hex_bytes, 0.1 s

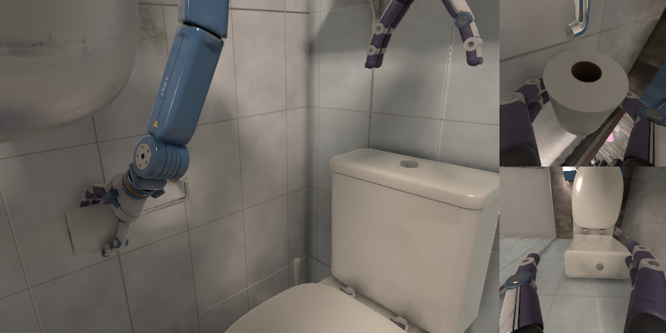R 261 8 546, 0 100 0, -68 0 73, 126, tips 0 -75 146, 12 74 147, -12 74 147. L -319 305 612, -70 65 29, 43 71 -56, 90, tips 0 55 146, 12 -52 147, -12 -52 146. Camera 974, -1 30 95, 100 5 0

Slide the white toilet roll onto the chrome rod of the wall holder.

80080080080080080000080080080080080080080080080080080080080080080067D800800800800800800800800800
